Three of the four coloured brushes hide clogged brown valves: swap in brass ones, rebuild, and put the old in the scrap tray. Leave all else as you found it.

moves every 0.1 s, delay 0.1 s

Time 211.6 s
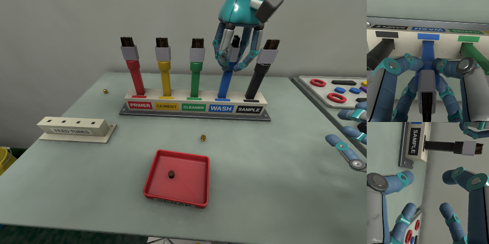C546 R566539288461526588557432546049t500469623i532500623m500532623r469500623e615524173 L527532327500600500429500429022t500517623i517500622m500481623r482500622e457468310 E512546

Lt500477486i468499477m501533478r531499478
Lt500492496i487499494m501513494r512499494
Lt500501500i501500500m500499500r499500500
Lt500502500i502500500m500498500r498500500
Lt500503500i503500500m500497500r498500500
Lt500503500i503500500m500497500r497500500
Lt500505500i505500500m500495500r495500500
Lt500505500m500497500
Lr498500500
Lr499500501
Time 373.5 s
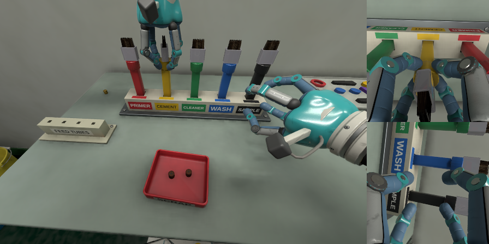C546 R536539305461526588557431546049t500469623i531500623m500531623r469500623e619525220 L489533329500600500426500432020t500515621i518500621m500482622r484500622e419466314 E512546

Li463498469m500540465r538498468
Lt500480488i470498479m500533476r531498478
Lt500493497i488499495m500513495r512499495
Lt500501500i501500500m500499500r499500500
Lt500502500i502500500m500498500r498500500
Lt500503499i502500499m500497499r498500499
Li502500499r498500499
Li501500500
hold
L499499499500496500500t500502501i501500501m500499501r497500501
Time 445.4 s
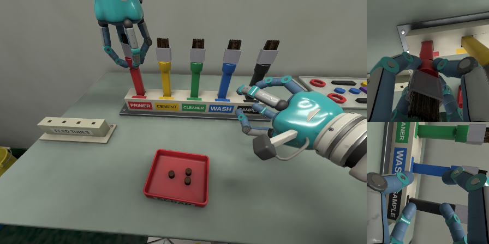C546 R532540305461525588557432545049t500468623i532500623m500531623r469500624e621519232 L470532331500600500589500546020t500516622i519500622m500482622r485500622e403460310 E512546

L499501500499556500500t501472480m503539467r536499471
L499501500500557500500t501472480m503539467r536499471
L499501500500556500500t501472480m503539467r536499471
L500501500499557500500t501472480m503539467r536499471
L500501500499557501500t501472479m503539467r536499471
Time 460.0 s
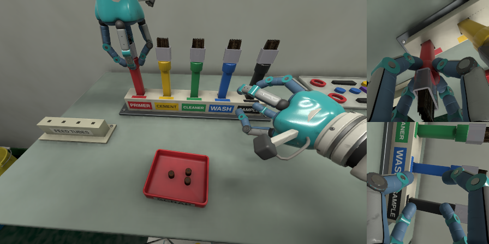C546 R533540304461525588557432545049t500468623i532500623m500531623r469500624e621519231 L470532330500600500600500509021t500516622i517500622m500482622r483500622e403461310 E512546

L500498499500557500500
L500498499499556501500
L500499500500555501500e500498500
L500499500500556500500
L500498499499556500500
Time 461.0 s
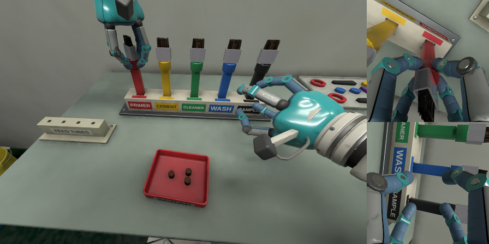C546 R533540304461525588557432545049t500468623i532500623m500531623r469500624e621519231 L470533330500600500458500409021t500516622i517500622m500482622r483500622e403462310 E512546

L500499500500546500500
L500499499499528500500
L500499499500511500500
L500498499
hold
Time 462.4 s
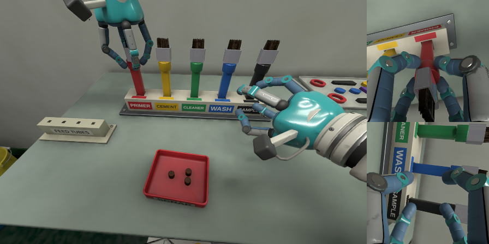C546 R533540304461525588557432545049t500468623i532500623m500531623r469500624e621519231 L470533330500600500412500452029t500520623i521500623m500478622r479500623e403462310 E512546

hold
hold
L500499500500496500500r499500500
L500499499500477500500
L500499499500456500500e500499500
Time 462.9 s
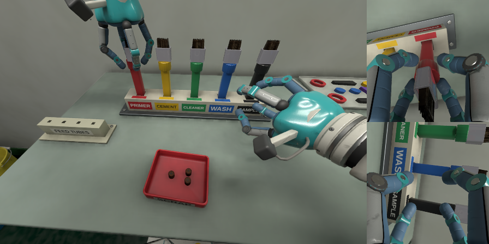C546 R533540304461525588557432545049t500468623i532500623m500531623r469500624e621519231 L470533330500600500416500446035t500524623i524500623m500475623r476500623e403462310 E512546

L500499499500446500500
L500498499501444500500
L500499499501445500500
L499499499501444499500e501497500
L500499499501444499500
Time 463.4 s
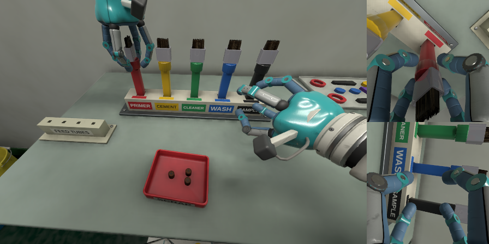C546 R533540304461525588557432545049t500468623i532500623m500531623r469500624e621519231 L470533330500600500499500400035t500524623i524500623m500475623r475500623e403462310 E512546

L500498499501444500500
L500498500500444500500
L500498500500444499500
L500499499501445500500
L499499499501444500500
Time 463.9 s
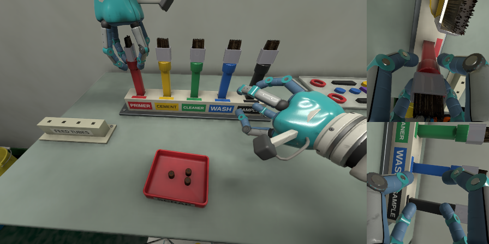C546 R533540304461525588557432545049t500468623i532500623m500531623r469500624e621519231 L470533330500600500586500449035t500524623i524500623m500475623r475500623e403462310 E512546

L500499499501444500500e500499500
L500499499501445500500
L500498499501444500500
L500499499500444499500
L500499499501444499500e501497500
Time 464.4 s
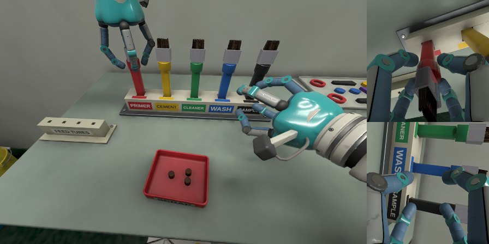C546 R533540304461525588557432545049t500468623i532500623m500531623r469500624e621519231 L470533330500600500587500549035t500524623i524500623m500475623r475500623e403462310 E512546

L499499500501445500500
L500498500500445500500
L500498499500443500500
L500499499501444500500
L500499499501445500500
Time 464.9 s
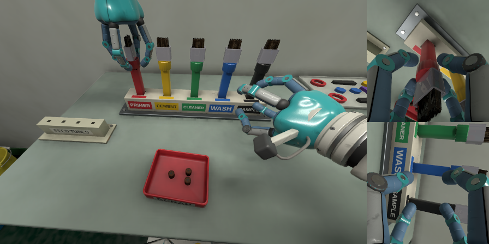C546 R533540304461525588557432545049t500468623i532500623m500531623r469500624e621519231 L470532330500600500501500600035t500524623i524500623m500475623r475500623e403461310 E512546

L500499499501445500500
L500498499501444500500e500498500
L500498499500444499500
L500498499500448499500
L499499500500468500500
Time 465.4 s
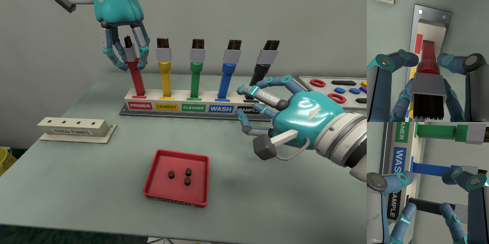C546 R533540304461525588557432545049t500468623i532500623m500531623r469500624e621519231 L470533330500600500415500552035t500524623i524500623m500475623r475500623e403461310 E512546

hold
L500499499500498500500
hold
hold
L500499499500501500500t500496500i497500500m500503500r504500500
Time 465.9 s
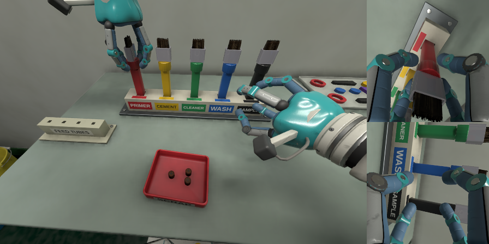C546 R533540304461525588557432545049t500468623i532500623m500531623r469500624e621519231 L470533330500600500406500535035t500524623i524500623m500475623r475500623e403461310 E512546

L500499499500502500500i496500500
L500499500500503500500t500495500m500504500r504500500
L500498500500507500500t500495500i496500500m500504500r505500500
L500498499500525500500t500495500i496500500r505500500
L500499499500545500500t500497500i496500500m500504500r505500500e501496500
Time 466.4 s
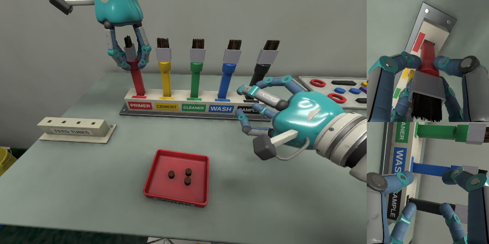C546 R533540304461525588557432545049t500468623i532500623m500531623r469500624e621519231 L470533330500600500410500544026t500519623i520500623m500479623r480500623e403462310 E512546

L500499499500555500500t500495497i493500497m500507497r508500496
L500499499500555500500t500483490i476500486m500524486r524500485
L499499499500556500500t500473481i463500471m500537472r537500471
L499499499500556500500t500471478i461500466m500539467r539500466
L500498499500556501500i462500467m500538468r538500467
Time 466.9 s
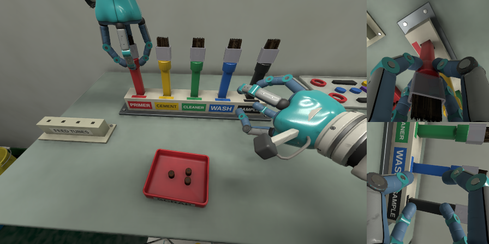C546 R533539304461526588557432545049t500468623i532500623m500531623r469500624e621519231 L470533330500600500490500600021t500516622i518500622m500482622r483500622e403461310 E512546

L500498499500556501500i462500468m500538469
L500498500499556500500t500472480r538500468
L500499500499556500500e500498500
L500499499500555500500
L500498499500555500500
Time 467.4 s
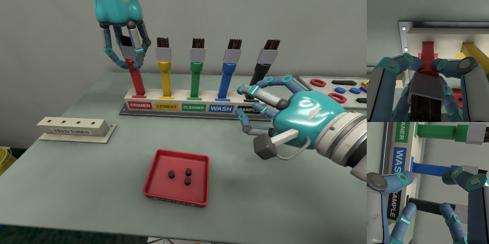C546 R533540304461525588557431545049t500468623i532500623m500531623r469500624e621519231 L470533330500600500581500559020t500516622i517500622m500482622r483500622e403461310 E512546

L499498499499556500500
L499499499499557500500
L500499499500556500500
L500499499500555500500
L500499499500555500500e500499500
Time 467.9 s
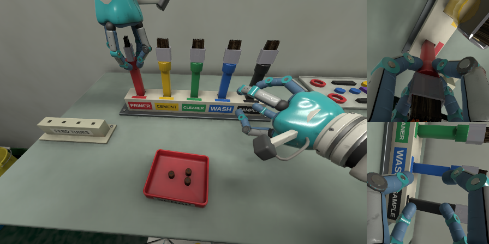C546 R533540304461525588557432545049t500468623i532500623m500531623r469500624e621519231 L470533330500600500591500460020t500516622i517500622m500482622r483500622e403462310 E512546

L500498500500556500500
L500498500500556501500
L500499499500556501500
L500499499499556500500
L499499499499556500500
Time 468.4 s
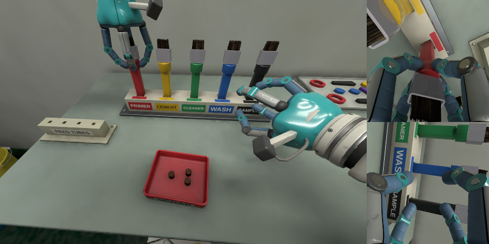C546 R533540304461525588557432545049t500468623i532500623m500531623r469500624e621519231 L470534330500600500512500401020t500516622i517500622m500482622r483500622e403462310 E512546

L499499500500556500500e501497500
L500498500500552500500
L500498499500535500500
L500498499500516500500
L501498500500506500500
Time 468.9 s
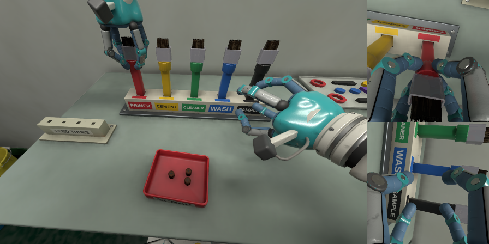C546 R533540304461525588557432545049t500468623i532500623m500531623r469500624e621519231 L470533330500600500435500424020t500515621i517500622m500481622r483500622e403461310 E512546

L501498500
Lt500474481m500539468
hold
L501498500500504500500
L501498500500519500500
L501498500500533500500
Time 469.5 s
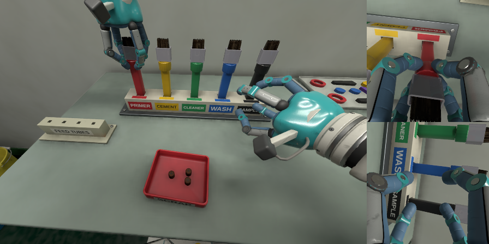C546 R533540304461525588557432545049t500468623i532500623m500531623r469500624e621519231 L470533330500600500432500427020t500515621i517500622m500481622r483500622e403462310 E512546

L501498499500526500500
hold
hold
hold
Lt500485492i477499487m500523487r522499487
Lt500501500i499500500m500501500r501500500
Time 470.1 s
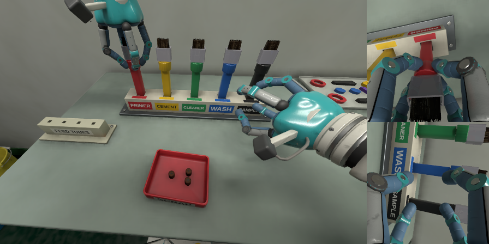C546 R533540304461525588557432545049t500468623i532500623m500531623r469500624e621519231 L470533330500600500414500450021t500515621i517500622m500481622r484500622e403462310 E512546

Lt500501500i501500500m500499500r499500500
Lt500502500i502500500m500497500r498500500
Lt500502499i503500499m500497499r498500499
Lt500508500i508500500m500492500r492500500
Lt500510500i509500500m500492500r490500500
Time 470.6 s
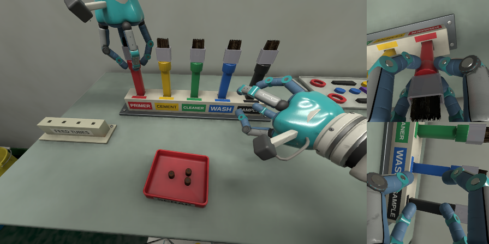C546 R533540304461525588557432545049t500468623i532500623m500531623r469500624e621519231 L470533330500600500412500452029t500520622i521500622m500477622r480500622e403462310 E512546

Lt500508501i507500501m500495501r492500501
hold
hold
L500494499
L500486499i501500500
L500479500
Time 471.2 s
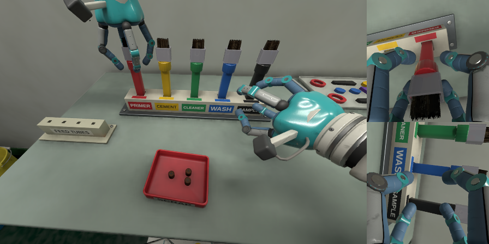C546 R533540304461525588557432545049t500468623i532500623m500531623r469500624e621519231 L470532330500600500412500452044t500529623i528500623m500471623r471500623e403461310 E512546

L499476500
L500474499
L500473499
L500469498m500499500
L499464498
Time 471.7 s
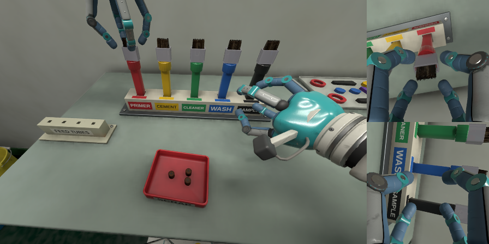C546 R533540304461525588557432545049t500468623i532500623m500531623r469500624e621519231 L470520330500600500412500452044t500529623i529500623m500471623r471500623e402455309 E512546

L494463495
L488465489e488479490
L482471483
L476479478
L476487478
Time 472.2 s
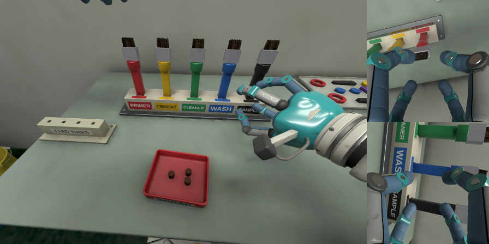C546 R532540304461525588557432545049t500468623i532500623m500531623r469500624e621519231 L466502326500600500412500452045t500529623i529500623m500470623r471500623e396445304 E512546

L480491482
L488494489
hold
L499499499
hold
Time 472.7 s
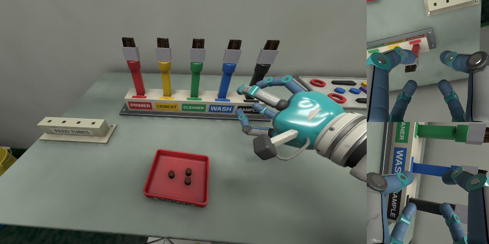C546 R533540304461525588557432545049t500468623i532500623m500531623r469500624e621519231 L457498319500600500412500452045t500529623i529500623m500470623r471500623e387443298 E512546

hold
hold
hold
hold
hold
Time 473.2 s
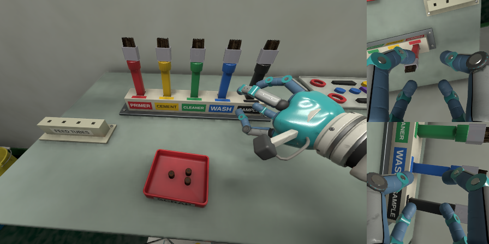C546 R533540304461525588557432545049t500468623i532500623m500531623r469500624e621519231 L457498319500600500412500452045t500529623i529500623m500470623r471500623e387443298 E512546

hold
hold
hold
hold
hold
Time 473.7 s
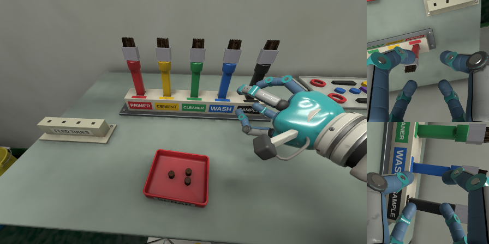C546 R533540304461525588557432545049t500468623i532500623m500531623r469500624e621519231 L457498319500600500412500452045t500529623i529500623m500470623r471500623e387443298 E512546

done
